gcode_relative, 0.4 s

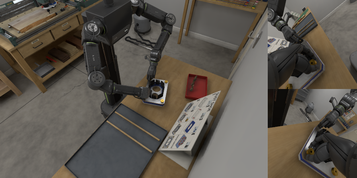R 439 -162 904, 0 -1 -100, -33 94 -1, 18, tips 12 23 104, 20 52 105, 5 54 105, -8 34 54, -18 33 49. L 365 16 903, 0 0 -100, -26 97 0, 17, tips 13 -25 104, 20 -52 105, 5 -57 105, -9 -34 54, -18 -33 48. Base. Camera 831 -752 1873, -40 48 -78, 80 59 -5

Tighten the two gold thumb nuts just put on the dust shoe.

T1 G91 G1 X-0.4 Y-1.5 Z-0.3 A-0.2 B-0.4 C-31.4 S1.7
T1 M100 (thumb) 0.7 4.2 -1.3
T1 M100 (index) -0.2 -2.2 -1.8
T1 M100 (middle) 0.3 -2.3 -1.4
T1 M100 (ring) 0.1 0.0 -2.3
T1 M100 (little) -0.4 0.0 -1.5
T2 G91 G1 X2.3 Y0.7 Z0.1 A0.7 B-0.3 C-26.8 S0.5
T2 M100 (thumb) 0.3 -5.8 -2.1
T2 M100 (index) 0.0 2.8 -0.9
T2 M100 (middle) 0.0 2.3 -0.9
T2 M100 (ring) 0.1 0.1 -1.5
T2 M100 (little) 0.2 -0.1 -2.1
